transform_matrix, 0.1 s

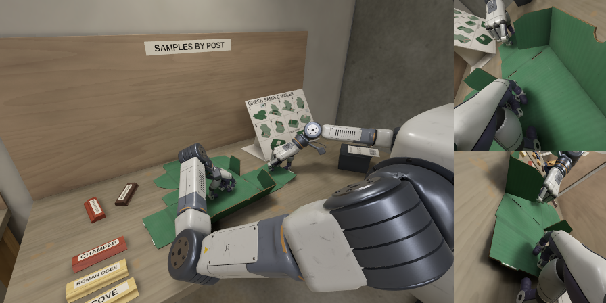R 607 -139 3, 26 12 -96, 17 97 17, 28, tips 17 17 106, 16 77 108, 6 44 74, -10 41 66, -21 39 59. L 595 143 -3, 2 3 -100, -15 99 3, 24, tips 13 -20 106, 17 -74 105, 6 -44 73, -10 -41 65, -21 -39 58. Base. Camera -16 465 508, 78 -45 -43, -52 -86 -5
right matrix: -0.950 0.168 0.263 0.607 0.206 0.971 0.124 -0.139 -0.234 0.172 -0.957 0.003; gripper: 0.028; thumb: 0.017 0.017 0.106; index: 0.016 0.077 0.108; middle: 0.006 0.044 0.074; ring: -0.010 0.041 0.066; little: -0.021 0.039 0.059
left matrix: -0.989 -0.148 0.016 0.595 -0.147 0.989 0.030 0.143 -0.020 0.028 -0.999 -0.003; gripper: 0.024; thumb: 0.013 -0.020 0.106; index: 0.017 -0.074 0.105; middle: 0.006 -0.044 0.073; ring: -0.010 -0.041 0.065; little: -0.021 -0.039 0.058
base: 0.000 0.000 0.000

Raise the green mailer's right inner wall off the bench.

right matrix: -0.949 0.177 0.260 0.608 0.220 0.965 0.145 -0.117 -0.225 0.195 -0.955 0.012
left matrix: -0.989 -0.150 -0.005 0.594 -0.150 0.988 0.034 0.145 0.000 0.034 -0.999 -0.024; gripper: 0.027; thumb: 0.016 -0.017 0.107; index: 0.017 -0.076 0.108
